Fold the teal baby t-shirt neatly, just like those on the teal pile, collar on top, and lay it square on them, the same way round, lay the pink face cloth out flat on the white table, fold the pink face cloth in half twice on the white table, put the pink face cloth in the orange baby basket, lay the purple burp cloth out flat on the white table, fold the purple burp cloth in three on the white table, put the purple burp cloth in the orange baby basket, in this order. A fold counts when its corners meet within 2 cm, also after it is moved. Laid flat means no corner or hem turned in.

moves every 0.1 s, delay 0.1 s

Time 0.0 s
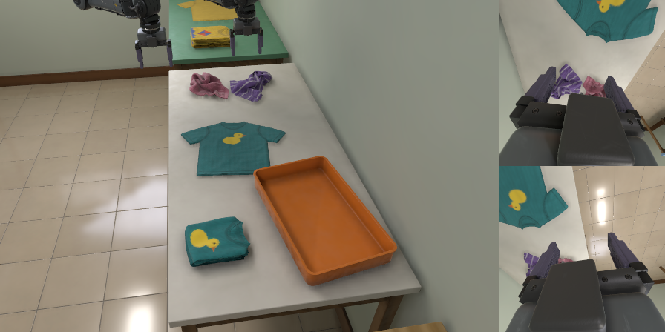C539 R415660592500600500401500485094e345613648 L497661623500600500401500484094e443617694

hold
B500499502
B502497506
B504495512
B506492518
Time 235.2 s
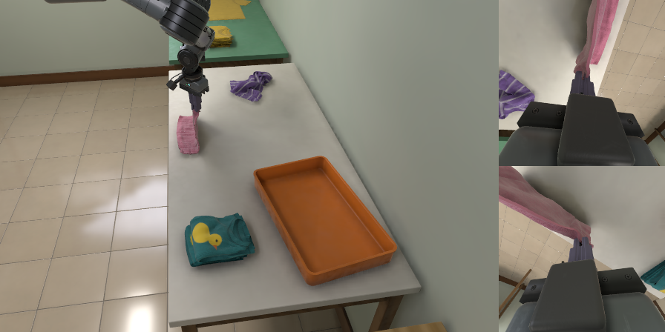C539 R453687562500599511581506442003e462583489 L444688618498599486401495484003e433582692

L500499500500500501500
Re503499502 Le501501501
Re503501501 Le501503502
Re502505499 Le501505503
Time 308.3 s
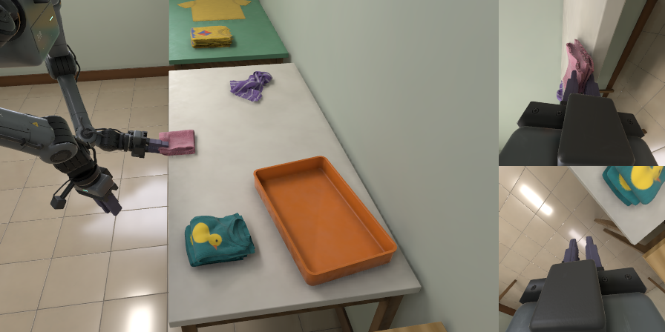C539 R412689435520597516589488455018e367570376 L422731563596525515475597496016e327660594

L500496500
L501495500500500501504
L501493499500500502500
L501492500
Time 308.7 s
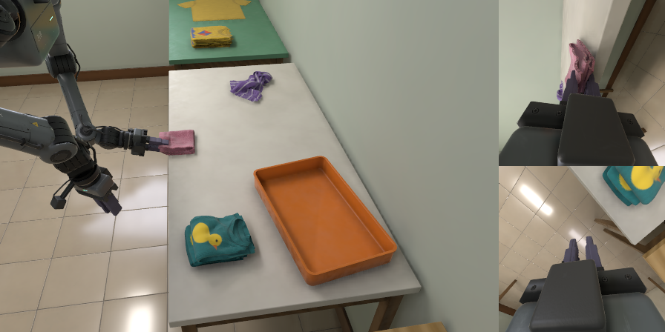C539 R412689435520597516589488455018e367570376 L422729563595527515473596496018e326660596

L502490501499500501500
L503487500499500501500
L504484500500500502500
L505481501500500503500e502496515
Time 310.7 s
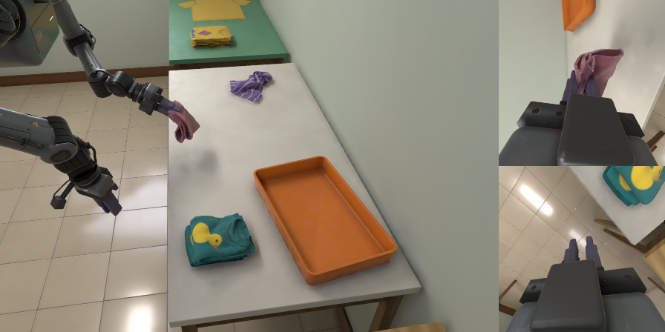C539 R412689435520597516589488455018e367570376 L439687553588546488455589507017e335650625

L503496493499504501500
L502497497
hold
hold
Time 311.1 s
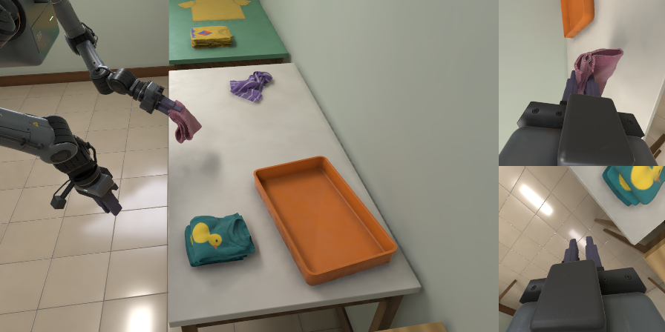C539 R412689435521597516589488455018e367570376 L440685551587547483454588509017e337649626

hold
hold
hold
hold
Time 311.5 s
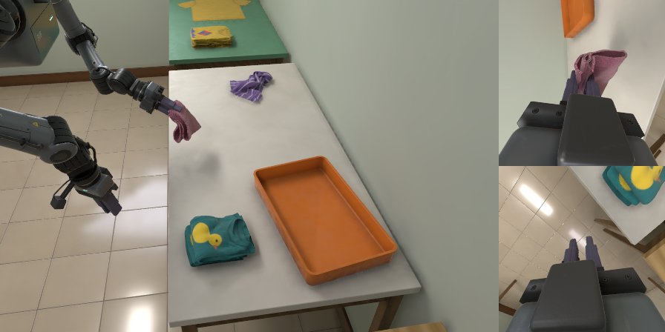C539 R412689435520597516589488455018e367570376 L440685551587547483454588509017e337649626

hold
hold
hold
hold
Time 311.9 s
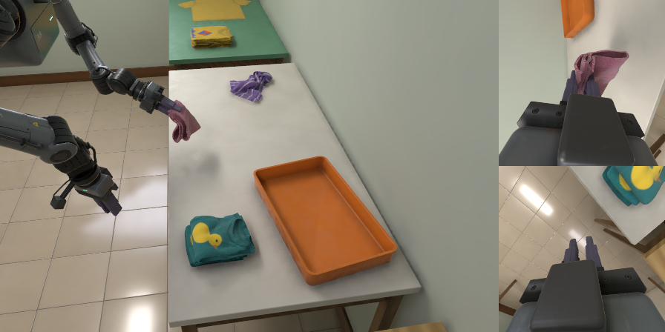C539 R412689435520597516589488455018e367570376 L440685551587547483454588509017e337649626

hold
hold
hold
hold
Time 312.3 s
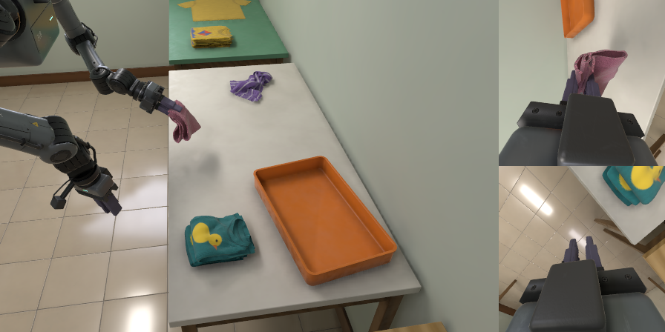C539 R412689435520597516589488455018e367570376 L440685551587547483454588509017e337649626

hold
hold
hold
hold
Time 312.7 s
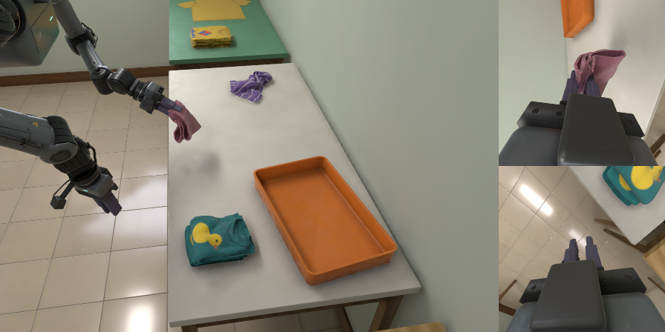C539 R412689435520597516589488455018e367570376 L440685551587547483454588509017e337649626

hold
hold
B504500498
B512499494
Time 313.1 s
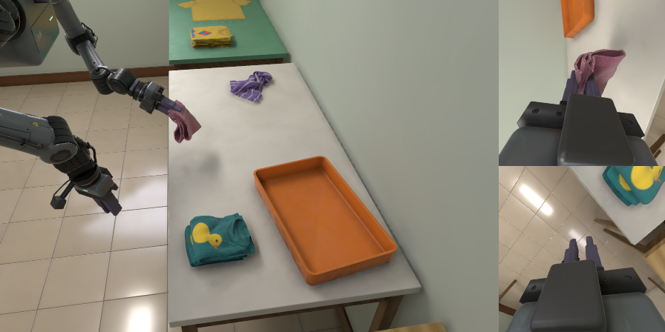C539 R412689435520597516589488455018e367570376 L440685551587547483454588509017e337649626

B520497489
B528496485
B535495481
B542494477
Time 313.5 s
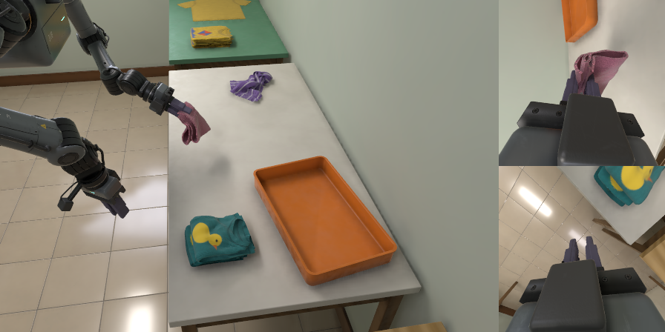C539 R419689432521597515587488452018e371570376 L451685547586547480454588510017e348649626

B548493473
B554493470
B558492468
B562491466
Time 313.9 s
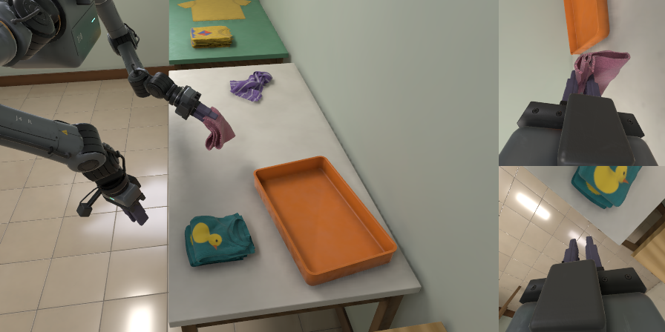C539 R433689426522597513582488444018e380570374 L475685537584547473455588514017e378649625

L500500499 B565490464
B567489463
B568489463
L500500499500500500504 B568489463
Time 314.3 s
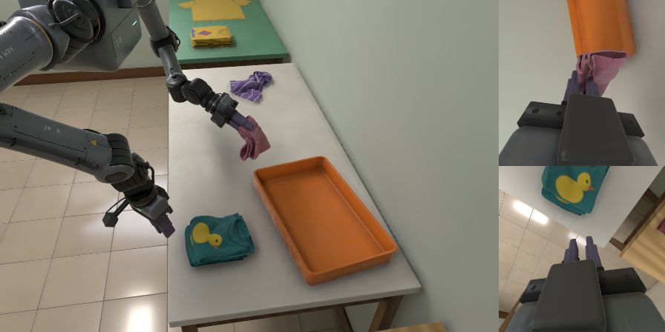C539 R452689415524597510576488436018e393570369 L506685521581547464457588519014e418649620

L500500500 B567490463
B565490463
B562490465
L499500500500501500504 B559491468
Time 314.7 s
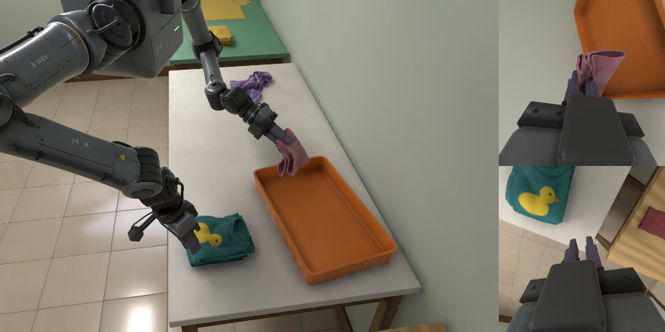C539 R469689402525597508568488427018e405570363 L535685502576547455460588524013e460649609

B554492470
B549493473
L498500500501500500500 B543494476
B536495480
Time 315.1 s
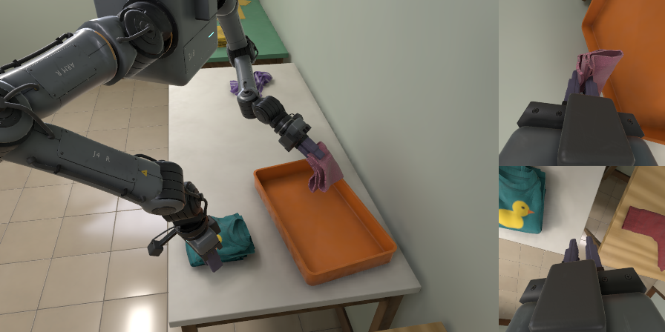C539 R482689390525597505561488422018e415570357 L556685484571547448462588528013e493649598

B529496484
B522498488
B514499493
B506499497
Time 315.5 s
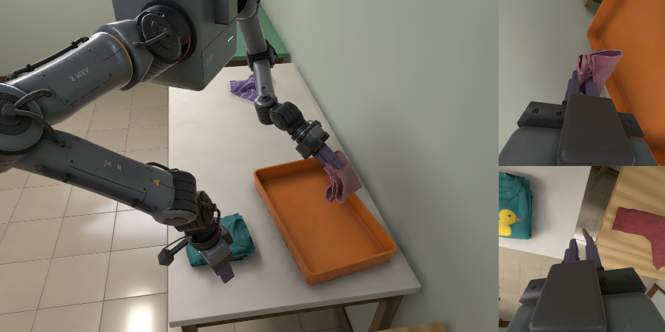C539 R488688384525597504557488419018e420570354 L567685474569547445464588530013e510649589

hold
hold
hold
L501500500
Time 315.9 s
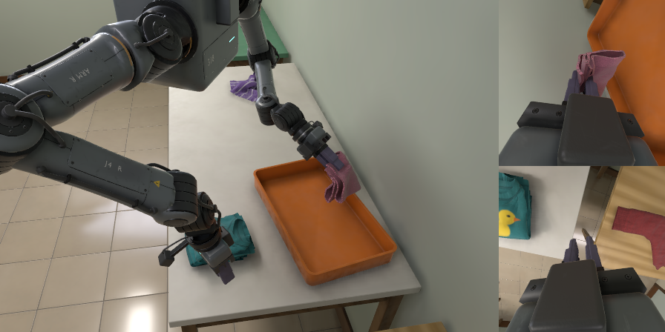C539 R488689384525597504557489419018e421570353 L567685474569547445463588530013e512649588

hold
hold
hold
hold
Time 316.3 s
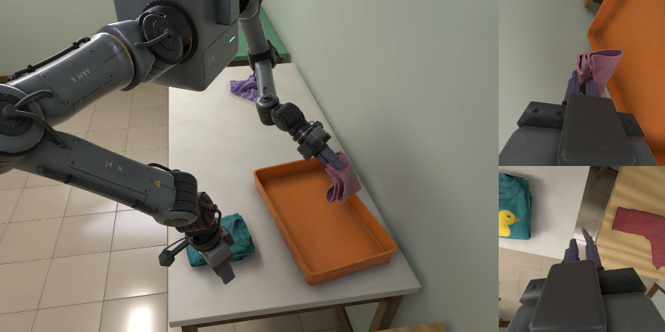C539 R488689384525597504557488419018e421570353 L567685473569547445464588530013e512649588

hold
hold
hold
hold
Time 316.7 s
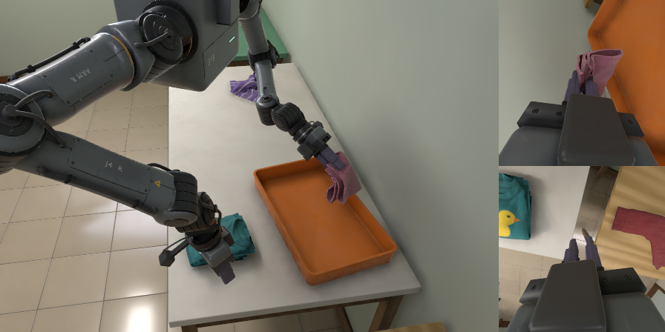C539 R488689384525597504557488419018e421570353 L567685473569547445464588530013e512649588

hold
hold
hold
hold
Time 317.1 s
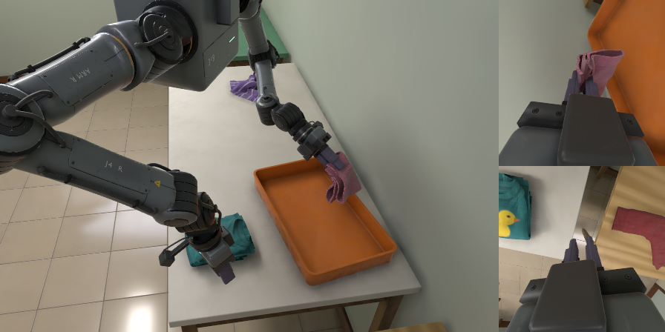C539 R488689384525597504557488419018e421570353 L567685473569547445464588530013e512649588

hold
hold
hold
hold
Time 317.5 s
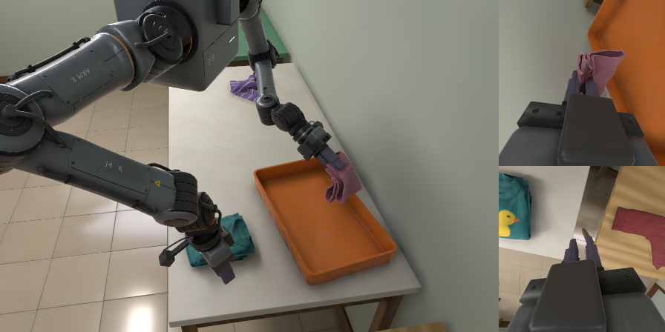C539 R488689384525597504557488419018e421570353 L567685473569547445464588530013e512649588

hold
hold
hold
hold
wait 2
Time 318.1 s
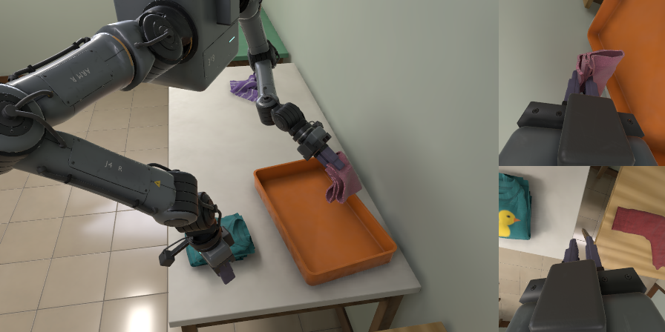C539 R488689384525597504557488419018e421570353 L567685473569547445464588530013e512649588

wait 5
L499500495500502500500
L497500490500503500500
L496500488501504500500
L496501487501505500500
